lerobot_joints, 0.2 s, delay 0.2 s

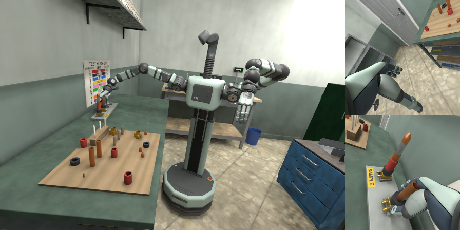R joints 139 60 -48 56 -46 -29 -12, 407 -677 67, 9 22 -97, 94 -35 1, 39, tips 13 14 104, 19 65 106, 5 66 105, -8 35 51. L joints 151 49 50 110 65 -8 -33, 504 264 242, 0 0 -100, -100 0 0, 81, tips 13 10 103, 18 -89 104, 3 -89 105, -11 -90 102. Torso joints 706. Base. Camera 1244 234 455, -87 -35 -34, -41 91 11
{"right_j1.pos": 139.2, "right_j2.pos": 59.7, "right_j3.pos": -48.3, "right_j4.pos": 55.9, "right_j5.pos": -46.0, "right_j6.pos": -28.7, "right_j7.pos": -12.0, "right_grip.pos": 49, "right_thumb_x.pos": 13.0, "right_thumb_y.pos": 13.7, "right_thumb_z.pos": 104.0, "right_index_x.pos": 19.4, "right_index_y.pos": 65.4, "right_index_z.pos": 105.5, "right_middle_x.pos": 4.9, "right_middle_y.pos": 65.6, "right_middle_z.pos": 105.3, "right_ring_x.pos": -8.1, "right_ring_y.pos": 34.6, "right_ring_z.pos": 50.5, "left_j1.pos": 151.3, "left_j2.pos": 49.0, "left_j3.pos": 50.4, "left_j4.pos": 109.9, "left_j5.pos": 65.3, "left_j6.pos": -8.0, "left_j7.pos": -32.8, "left_grip.pos": 100, "left_thumb_x.pos": 12.6, "left_thumb_y.pos": 10.3, "left_thumb_z.pos": 103.3, "left_index_x.pos": 17.7, "left_index_y.pos": -89.0, "left_index_z.pos": 104.3, "left_middle_x.pos": 3.4, "left_middle_y.pos": -89.5, "left_middle_z.pos": 105.3, "left_ring_x.pos": -10.6, "left_ring_y.pos": -90.1, "left_ring_z.pos": 102.1, "t1.pos": 706.1, "forward.pos": 0.0, "left.pos": 0.0, "turn_left.pos": 0.0}

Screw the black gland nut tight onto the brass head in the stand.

{"right_j1.pos": 138.6, "right_j2.pos": 60.9, "right_j3.pos": -47.0, "right_j4.pos": 53.8, "right_j5.pos": -46.6, "right_j6.pos": -30.5, "right_j7.pos": -12.4, "right_grip.pos": 49, "right_thumb_x.pos": 13.0, "right_thumb_y.pos": 12.7, "right_thumb_z.pos": 104.0, "right_index_x.pos": 19.6, "right_index_y.pos": 65.4, "right_index_z.pos": 105.5, "right_middle_x.pos": 4.9, "right_middle_y.pos": 65.6, "right_middle_z.pos": 105.4, "right_ring_x.pos": -8.1, "right_ring_y.pos": 33.8, "right_ring_z.pos": 55.7, "left_j1.pos": 151.4, "left_j2.pos": 48.9, "left_j3.pos": 50.4, "left_j4.pos": 109.9, "left_j5.pos": 65.3, "left_j6.pos": -7.9, "left_j7.pos": -32.8, "left_grip.pos": 100, "left_thumb_x.pos": 12.6, "left_thumb_y.pos": 10.3, "left_thumb_z.pos": 103.3, "left_index_x.pos": 17.7, "left_index_y.pos": -89.0, "left_index_z.pos": 104.3, "left_middle_x.pos": 3.4, "left_middle_y.pos": -89.5, "left_middle_z.pos": 105.3, "left_ring_x.pos": -10.6, "left_ring_y.pos": -90.1, "left_ring_z.pos": 102.1, "t1.pos": 706.2, "forward.pos": 0.1, "left.pos": 0.0, "turn_left.pos": 0.0}
